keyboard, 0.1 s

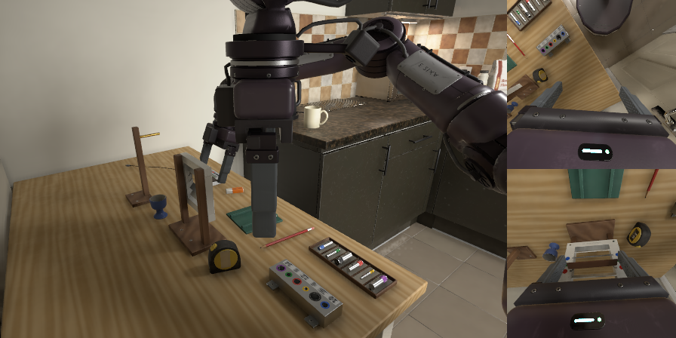R -116 302 727, -31 93 -22, 58 0 -81, 99. L 10 146 287, 0 100 0, -5 0 -100, 110. Camera 1275, -1 38 93, 100 2 0

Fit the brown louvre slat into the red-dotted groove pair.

R> a2 s2 x4
